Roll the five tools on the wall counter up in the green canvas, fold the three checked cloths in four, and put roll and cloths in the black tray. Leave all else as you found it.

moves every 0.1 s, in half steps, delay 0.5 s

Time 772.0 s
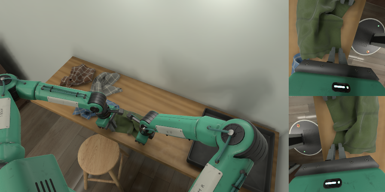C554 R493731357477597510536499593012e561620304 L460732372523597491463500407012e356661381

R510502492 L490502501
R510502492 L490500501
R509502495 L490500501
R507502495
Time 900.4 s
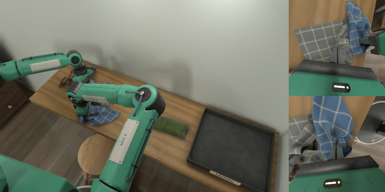C554 R424729390500600503499503400003e503642351 L426723422526591467456481412002e328663399

R476504481
R476504481
R478506480
R481506481
R485506480
R488506479
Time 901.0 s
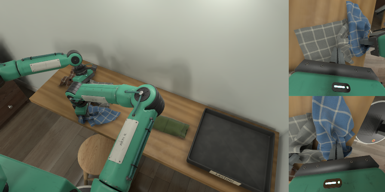C554 R422729390501600503499503400003e501642352 L425723422526591467456480412002e328663399

hold
hold
R496506478
R500506475
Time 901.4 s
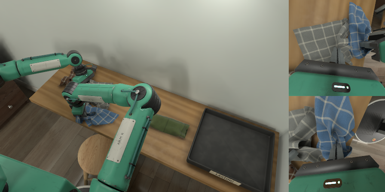C554 R419729390501600503499503400003e499642352 L425723422525591466456480413002e328663399

R501506474
R501506474
R504506475
R504506475
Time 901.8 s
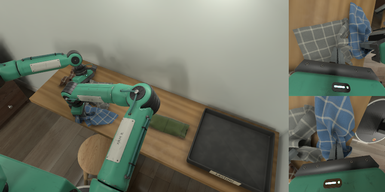C554 R419729390501600503499503400003e498642353 L425723422525591466455480413002e328663399

hold
hold
hold
R493506475
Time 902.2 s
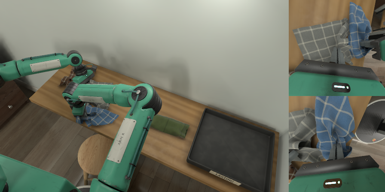C554 R420729389501600504499504400003e500642352 L425723422525591466455480413002e328663399

R495506472
R494506470
R494506470
hold
hold
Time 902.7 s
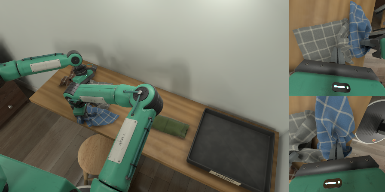C554 R421729389501600504499504400003e501642351 L425723422525591466455480413002e328663399

hold
R495508472
R493508468
R493508468
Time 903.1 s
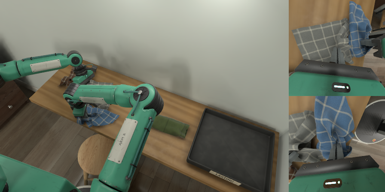C554 R421729388501600504499504400003e501641351 L425723421525591466455479413002e328663399

R493508467
hold
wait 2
R491508469
R493508467
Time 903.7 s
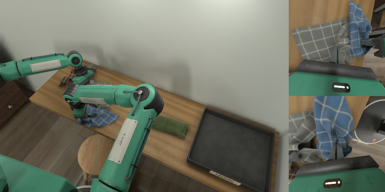C554 R421729387501600505498505400003e501641351 L425723421525590465455479413002e328663399

R493508467
R493508467
R492508465
R492508465
R492510465
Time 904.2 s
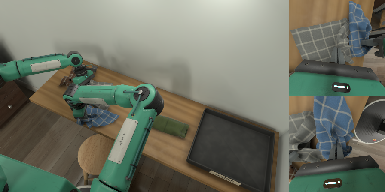C554 R421729387501600505498505400003e502641351 L425724421525590465455479413002e328663399

hold
hold
hold
R492508465
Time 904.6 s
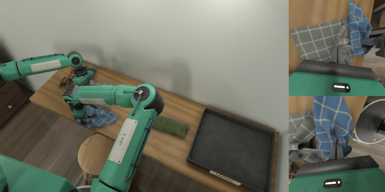C554 R421729386501600505498505400003e502641351 L425724421524590465455478414002e329663399

R491508463
R491510463
R491510463
R491510461
R491510461
R491510461
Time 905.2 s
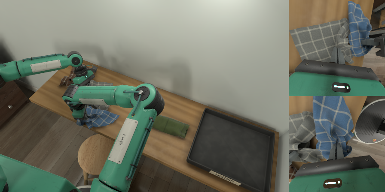C554 R421729386501600506498506400003e502640351 L425724420524590464455478414002e329663399

hold
hold
R491512461
R492512458
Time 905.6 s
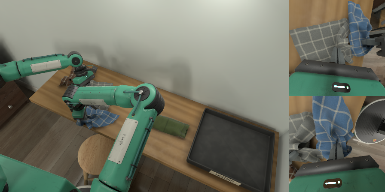C554 R421729385501600506498506400003e502640351 L425724420524590464454478414002e329663399

R491512456
R491510456
R491510456
R489512457
R489512457
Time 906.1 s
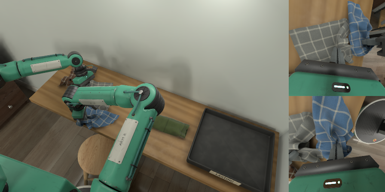C554 R421729385501600506498506400003e502640351 L425724420524590464454478414002e329663399

hold
hold
hold
R489512457
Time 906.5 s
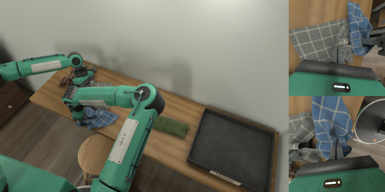C554 R421728384501600507498507400004e502640350 L425724420524590463454477414002e329664399

R490512455
R490512453
R490512453
R490514453
R489514451
hold
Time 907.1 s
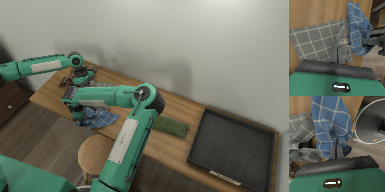C554 R421728384501600507498507400004e502640350 L425724419524590463454477414002e329664399

hold
hold
L503480539
hold
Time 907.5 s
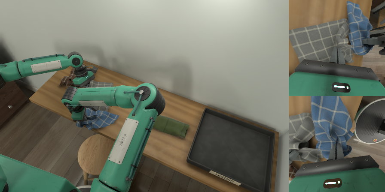C554 R421728383501600508497508400004e502639350 L425724419524590463454477414002e329664399

R487514451
R488514449
R488512449
R489512451
R489512451
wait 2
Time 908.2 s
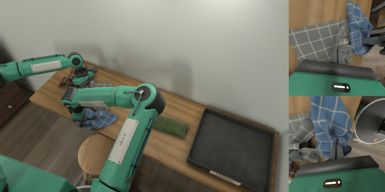C554 R421728382501600508497508400004e502639350 L425724419523590463454477415005e329664399

hold
hold
L501498497500500500500
hold
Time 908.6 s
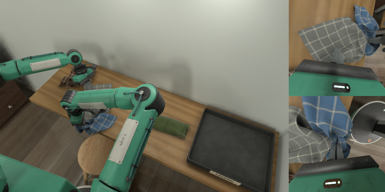C554 R420730376500600500500500400003e502641351 L425722424526591467456481412000e329662399

R501494497501500502500 L495492498502500499500
R503488497500500506500 L486484496504500499500
R507480495500500511500 L476474498508500497500
R513476493501500515500 L470470498509500497500
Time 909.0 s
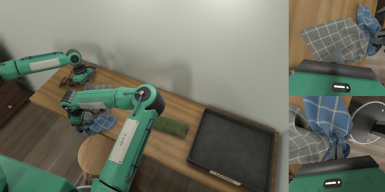C554 R420730376500600500500500400003e503641351 L426722424527591469457482412000e328662399

R514476491502500516500 L469470496509500497500
R516480490502502516500 L471476495509500497511
R521484488499504515500 L473484495508500497500
R525486487500504513500 L472488493506500500520
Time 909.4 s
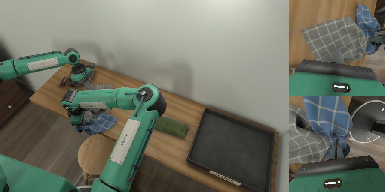C554 R420729376497600500500500400003e504641350 L424720424528591470456484411000e326662398

R529486486500506511500 L476490492506500500500
R532488482500506511500 L476490492506500500510e476492492
R540490480500508511500 L477490489506500500500e478488491
R541492479500506511500 L479492488506500500507
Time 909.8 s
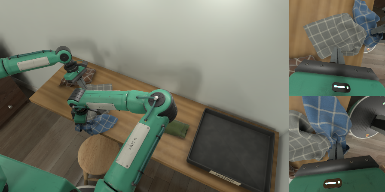C554 R423724375486599501499501400003e513642345 L417715424530592477456492410011e318659396

R541492479501506510500e551512457 L483496489504500501500
R540492480501506510500e545506459 L485494493504500499504
R532498482500504506500e537506466 L488498491504500499500
R523500488499502504500e527506474 L493500492
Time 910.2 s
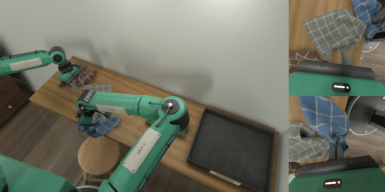C554 R430722372477597501494500400003e526644337 L411713423530593481456496410031e310657393

R513498493e514506486 L496498495
Re505504496
R499498498500502500500 L499498498
hold
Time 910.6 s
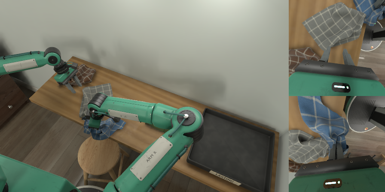C554 R438721368470595503491500400003e536645328 L408712421531594485456500410042e305656392

hold
hold
hold
hold
